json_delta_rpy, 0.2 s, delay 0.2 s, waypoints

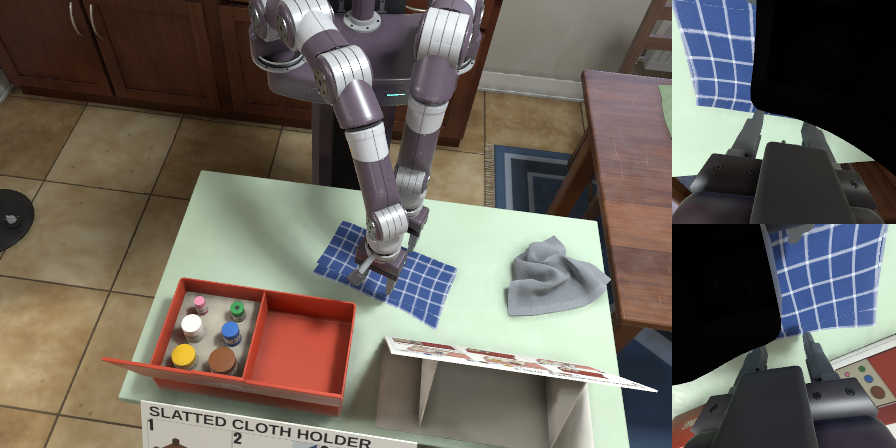R 515 28 54, -1 0 -100, 47 88 0, 52. L 406 83 54, -1 1 -100, -46 -89 0, 55. Base. Camera 1152 -98 1155, -58 3 -81, 1 100 3

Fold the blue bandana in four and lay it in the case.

{"right": {"position": {"x": 0.2, "y": 4.4, "z": -32.2}, "rotation": {"roll": 0.1, "pitch": -0.3, "yaw": -0.2}}, "left": {"position": {"x": 0.1, "y": 3.4, "z": -31.1}, "rotation": {"roll": -0.1, "pitch": -0.4, "yaw": -0.1}, "grip": 0.55}, "base": {"forward": -0.3, "left": 0.3, "turn_left": 0.0}}
